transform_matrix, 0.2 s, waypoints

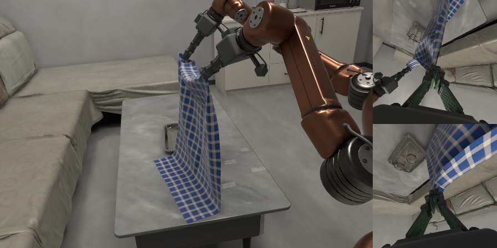R 757 -589 495, 55 -32 -77, 51 86 0, 2. L 752 -231 522, 39 -71 -59, 88 48 -1, 2. Camera 939 637 786, -12 -89 -43, -98 16 -7
right matrix: -0.667 0.507 0.545 0.757 0.394 0.862 -0.320 -0.589 -0.632 0.001 -0.775 0.495; gripper: 0.002
left matrix: -0.287 0.877 0.385 0.752 0.510 0.480 -0.713 -0.231 -0.811 -0.008 -0.585 0.522; gripper: 0.002

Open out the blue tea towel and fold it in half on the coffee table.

right matrix: -0.600 0.470 0.648 0.806 0.316 0.883 -0.348 -0.589 -0.735 -0.004 -0.678 0.532; gripper: 0.000
left matrix: -0.274 0.828 0.490 0.801 0.392 0.561 -0.729 -0.230 -0.878 -0.007 -0.479 0.563; gripper: 0.000
